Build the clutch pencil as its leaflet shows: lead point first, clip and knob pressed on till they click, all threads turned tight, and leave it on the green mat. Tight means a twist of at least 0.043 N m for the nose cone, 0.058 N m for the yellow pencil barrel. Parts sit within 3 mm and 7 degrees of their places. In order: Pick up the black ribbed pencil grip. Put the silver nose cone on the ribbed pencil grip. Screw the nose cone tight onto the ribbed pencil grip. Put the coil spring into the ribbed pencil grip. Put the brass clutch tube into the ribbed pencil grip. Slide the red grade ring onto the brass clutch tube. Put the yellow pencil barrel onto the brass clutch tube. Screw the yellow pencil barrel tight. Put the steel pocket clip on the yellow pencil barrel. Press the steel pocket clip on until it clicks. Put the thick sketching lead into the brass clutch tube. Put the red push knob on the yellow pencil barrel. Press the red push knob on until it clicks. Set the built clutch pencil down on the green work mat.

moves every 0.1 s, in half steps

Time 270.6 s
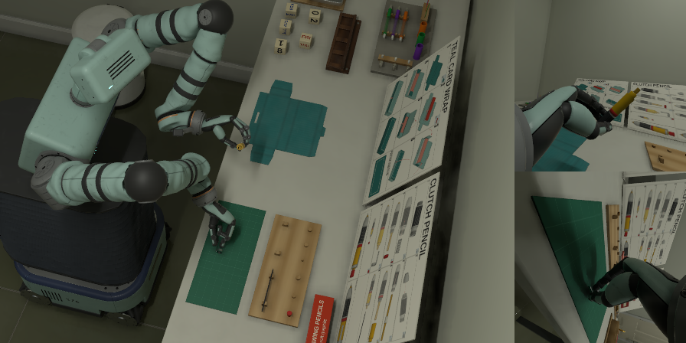C558 R487942470484577438597501476002t512529605i513550606m505537556e449851459 L500912526567537435427549453010t512472604i517450605m503449604e481854581

Ri499514498m500499506
Ri500508500m500499503
Rm500499503
Rm500500502
hold
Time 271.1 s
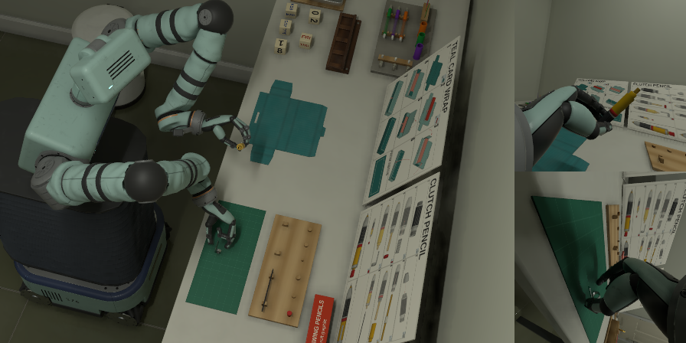C558 R487942470484577438597501476018t513518604i513561606m505536562e449851459 L500912526567538435427549453010t512472604i517450605m503449604e481854581

hold
R498492502
R498484502
R496474498506500499500
